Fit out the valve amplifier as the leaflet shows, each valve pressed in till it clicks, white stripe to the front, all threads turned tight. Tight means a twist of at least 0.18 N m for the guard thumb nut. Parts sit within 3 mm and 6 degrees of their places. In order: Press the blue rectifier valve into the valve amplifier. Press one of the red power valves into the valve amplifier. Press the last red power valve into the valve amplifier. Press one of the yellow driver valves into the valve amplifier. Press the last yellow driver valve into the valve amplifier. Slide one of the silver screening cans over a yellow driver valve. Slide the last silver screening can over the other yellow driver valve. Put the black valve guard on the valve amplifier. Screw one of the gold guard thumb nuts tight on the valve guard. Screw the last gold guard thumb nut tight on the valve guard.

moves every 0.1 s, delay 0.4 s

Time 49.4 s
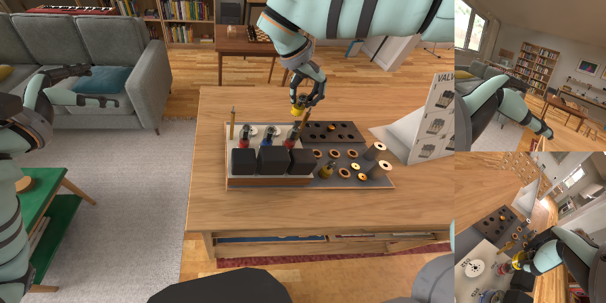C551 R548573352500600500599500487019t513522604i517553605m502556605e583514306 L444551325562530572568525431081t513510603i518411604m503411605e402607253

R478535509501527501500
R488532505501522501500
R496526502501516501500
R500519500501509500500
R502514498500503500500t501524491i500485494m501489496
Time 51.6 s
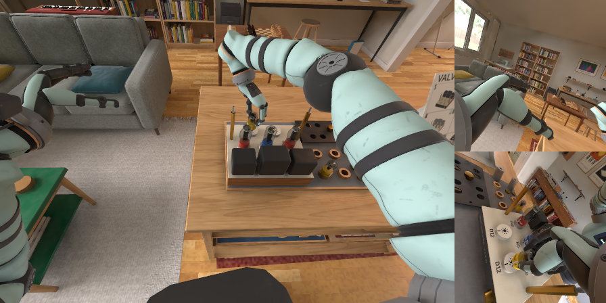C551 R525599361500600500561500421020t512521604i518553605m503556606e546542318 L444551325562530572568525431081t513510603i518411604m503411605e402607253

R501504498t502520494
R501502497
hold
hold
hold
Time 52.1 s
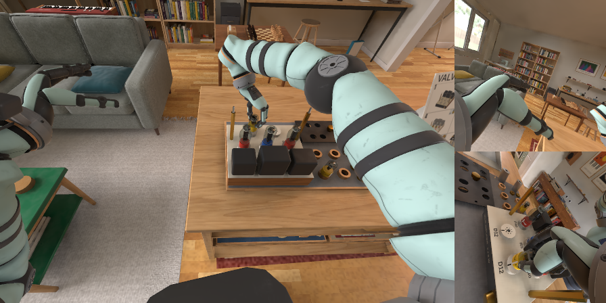C551 R526601362501600500565499424020t512521604i518553605m503556606e546543318 L444551325562530572568525431081t513510603i518411604m503411605e402607253

hold
R501502498
R501505498
R501506498
R501508497t502523492i499487495m501490495
R501510497t502525491i499486495m501489496
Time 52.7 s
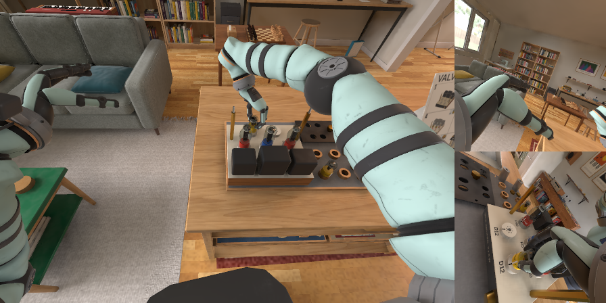C551 R526602362501600500565500424020t513521604i518553605m503556606e547544318 L444551325562530572568525431081t513510603i518411604m503411605e402607253

R501512498t502528489i499484493m501490496
R501512499
R501510498
R501506498i498485494
R501501498
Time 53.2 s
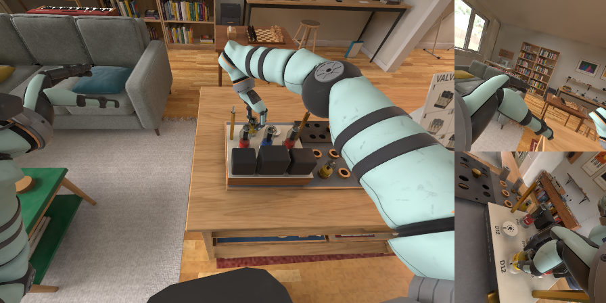C551 R526604363500600501565500424019t514521604i518551604m503554604e546545319 L444551326562530572568525431081t513510603i518411604m503411605e402607254

R501497498
R501494498
hold
R501495497t502525491i499486494
Rt502527490i499483493m501489496
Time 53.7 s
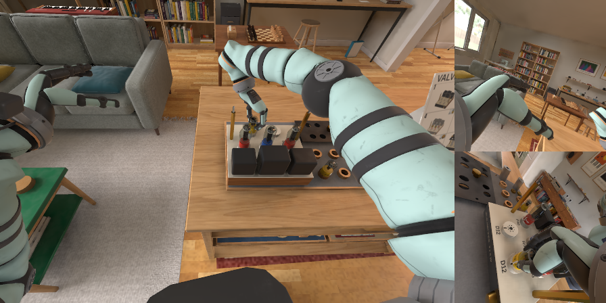C551 R526604362500600500565500424019t514521604i518551604m503555604e546545318 L444551326562530572568524431081t513510603i518411604m503411605e402607253

hold
hold
R501497497t501515496i498492497m500494498
R501496497t499500500i499501500m499500500
R501488497t500499500i499502500m500501500
R501477497t500499500i500502500m500502500
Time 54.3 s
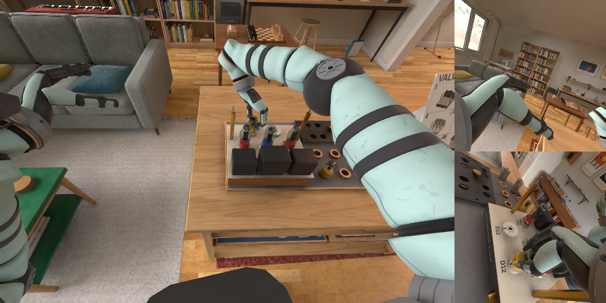C551 R526603362501600500565499424019t514521604i520551604m503555605e546544318 L444551325562530572568525431081t513510603i518411604m503411605e402607253

R502466496500504500500t500499500i500502500m501502500
R505460495500509500500t500498500i500503500m500503500
R515460490500515500500t500493500i500510501m500508500e514471495
R527464483500521500500t499493500i499512501m500508500e535468494
R539474477500525500500m500507500e554474494
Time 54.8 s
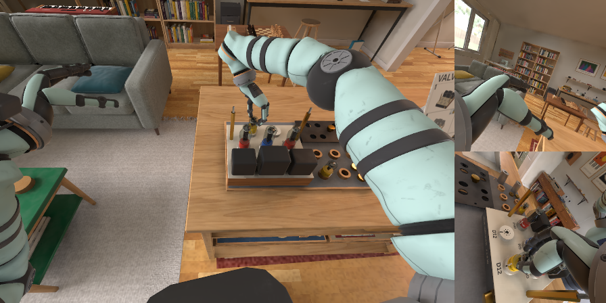C551 R526597362501600500565500424024t514519604i519553605m503557605e547541318 L444551325562530572568525431081t513510603i518411604m503411605e402607253

R545485473500526500500t499498500e563484490
R547494472499525500500i499502500e564495487
R547501471499525500500e564505483
R546508472499525500500e561513480
R545513473499525500500e557514474
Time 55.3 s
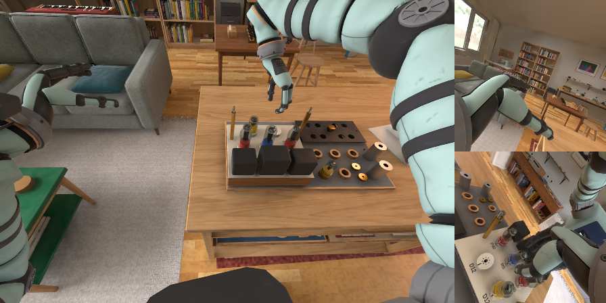C551 R539579354501600501534501406041t513512604i519565606m503566605e562525315 L444551325562530572568524431081t513510603i518411604m503411605e402607253

R543517473499526500500
R541521474499526500500
R539526476500525500500
R535531478500524500500
R527534483500523500500
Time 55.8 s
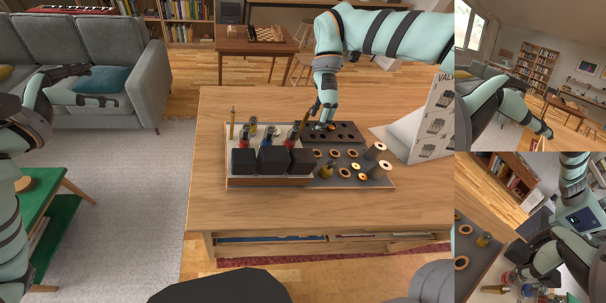C551 R564582340500600500487500401042t513512604i518566606m503567605e597527304 L444551325562530572568524431081t513510603i518411604m503411605e401607253

R518534488500520500500
R509527493500515500500
R503518496500510500500
R500507498
hold
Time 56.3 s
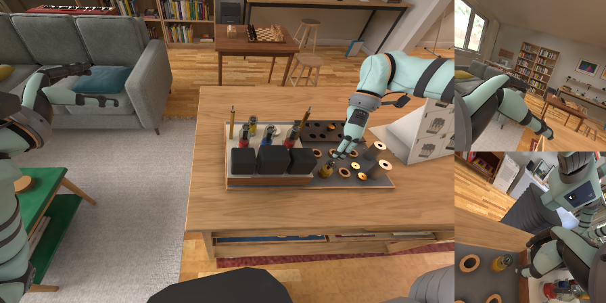C551 R582599330500600500444500417042t513512604i518566606m503567605e617534288 L444551325562530572568525431081t513510603i518411604m503411605e401607254

R499498499
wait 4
R498498500
hold
R498498499
hold
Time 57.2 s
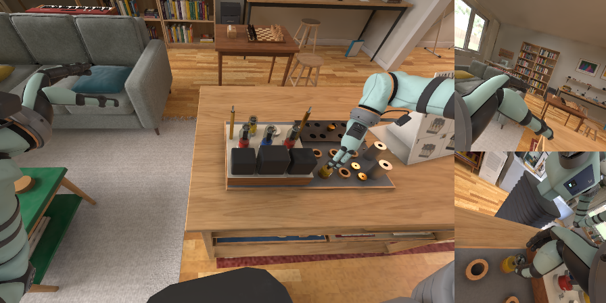C551 R584606329500600500434500425042t513512604i518566606m503567605e620537285 L444551325562530572568525431081t513510603i518411604m503411605e401607254

hold
R500506499t500502500i500498500m500498500
R499515499t500506500i500494500m500495500
R499519499m500495500
R499518499t500505500i500494500m500495500
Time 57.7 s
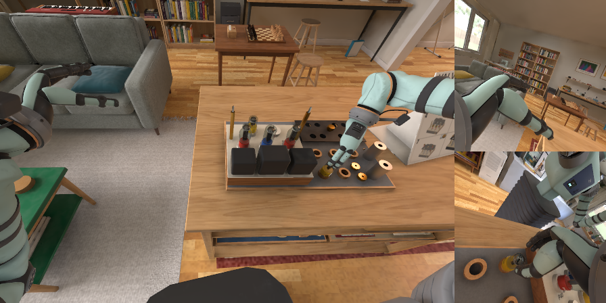C551 R583606329500600500434500425042t513512604i518566606m503567605e620537285 L444551325562530572568525431081t513510603i518411604m503411605e401607254

R499513499t500504500i500494500m500494500
R499507499t500504500i500494500m500494500
Rt500504500i500494500m500494500
Rt500499500i500498500m500494500
Rt500499500m500494500
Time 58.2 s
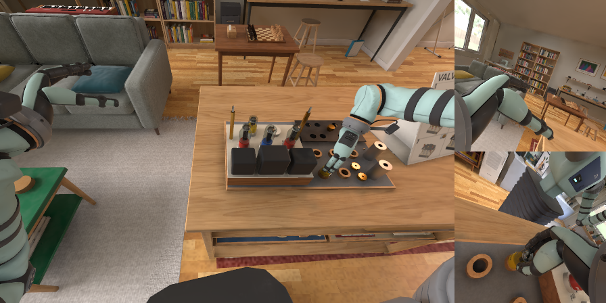C551 R583615329500600499434500425030t513517605i518560606m503561605e619540287 L444551325562531572568525431081t513510603i518411604m503411605e401607253

Rt500507499i500494498m501498499
Rt501520495i499487496m501497498
R500497499t502525493i499485495m501495497
R500490499
R499482499500498500500i499484495m500493497
